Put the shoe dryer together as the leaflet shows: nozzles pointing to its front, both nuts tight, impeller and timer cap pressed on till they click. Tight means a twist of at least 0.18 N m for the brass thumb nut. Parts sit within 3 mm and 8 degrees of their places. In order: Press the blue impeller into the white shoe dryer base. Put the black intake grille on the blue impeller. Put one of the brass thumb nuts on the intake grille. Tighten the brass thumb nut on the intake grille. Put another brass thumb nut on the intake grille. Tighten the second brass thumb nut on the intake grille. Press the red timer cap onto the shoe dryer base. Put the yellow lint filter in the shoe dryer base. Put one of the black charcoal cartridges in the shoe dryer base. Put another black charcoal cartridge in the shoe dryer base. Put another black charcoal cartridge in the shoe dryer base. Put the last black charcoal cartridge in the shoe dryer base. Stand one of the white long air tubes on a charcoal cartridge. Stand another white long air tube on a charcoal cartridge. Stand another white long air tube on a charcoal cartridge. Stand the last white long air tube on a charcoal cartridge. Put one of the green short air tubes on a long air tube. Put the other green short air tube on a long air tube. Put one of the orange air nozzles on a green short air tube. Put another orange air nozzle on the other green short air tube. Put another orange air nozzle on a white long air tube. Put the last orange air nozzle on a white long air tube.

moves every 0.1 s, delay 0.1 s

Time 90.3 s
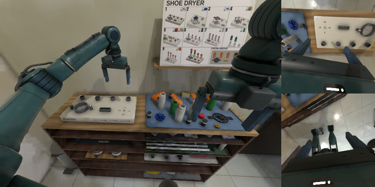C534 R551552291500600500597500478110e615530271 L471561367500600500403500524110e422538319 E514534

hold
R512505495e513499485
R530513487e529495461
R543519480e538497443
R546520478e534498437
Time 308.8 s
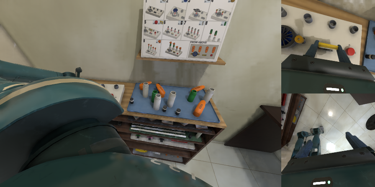C541 R608570202500600500566500425110e595538131 L423605378505578563600499493059e395515289 E549541

hold
hold
L501503500500500499500
L501506499
L500507499500500499500
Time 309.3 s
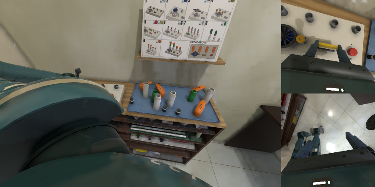C541 R608570202500600500566500425110e595538131 L422607378505578563600499494059e395517289 E549541

L500507500
L500510500
L500513500
L500516500
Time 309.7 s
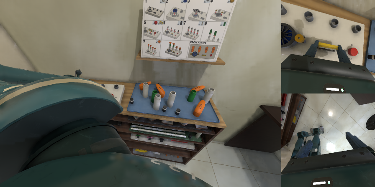C541 R608571202500600500566500425110e595538132 L422608378505576564600498494059e394520289 E549541

L500518500497500500500
L500517501
L500513501
hold
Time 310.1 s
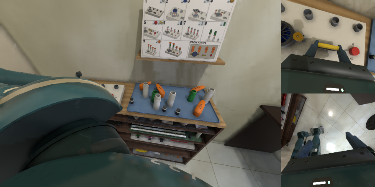C541 R608571202500600500566500425110e595538132 L422610378505577564600498494060e393522289 E549541

hold
L500503502
L500496502
L500491502
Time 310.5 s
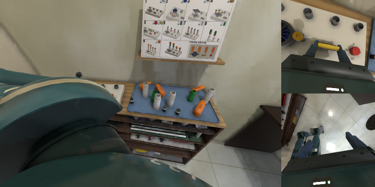C541 R608570202500600500566500425110e595538132 L422610377505578563600498494059e394520290 E549541

L501488501
L500489500
L500492500
hold
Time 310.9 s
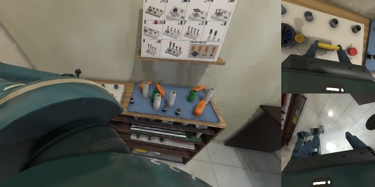C541 R608570202500600500566500425110e595538132 L422606378505578562600498494059e395516290 E549541

L500498500
hold
hold
hold
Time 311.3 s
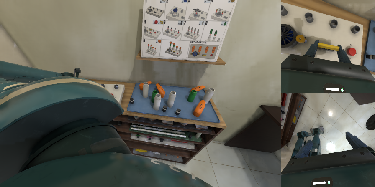C541 R608570202500600500566500425110e595538131 L422605377505578562600498494059e395515289 E549541

hold
L500502501498500500500
L500504501496500500500
L500504501496501501500
L500503501497501501500
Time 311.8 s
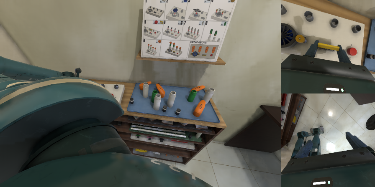C541 R608570202500600500566500425110e595538131 L422606378505580560600498494059e397513292 E549541

L499503500
L500504500
L501505500
L501506500
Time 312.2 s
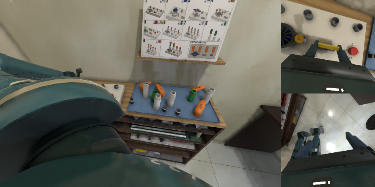C541 R608570202500600500566500425110e595538131 L422608378505581558600498493059e398512294 E549541

L500505500
L500502501e501500504
L499500501
L498500500
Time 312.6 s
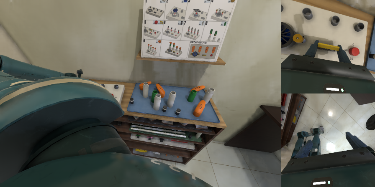C541 R608571202500600500566500425110e595538131 L422610378505581558600499493059e397514295 E549541

L499500499
L499500498
L501500498
hold
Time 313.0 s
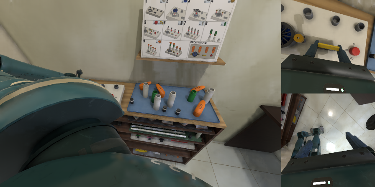C541 R608571202500600500566500425110e595538131 L422610377505581558600499493059e397513295 E549541

L502500500
L501500501
hold
L499500501
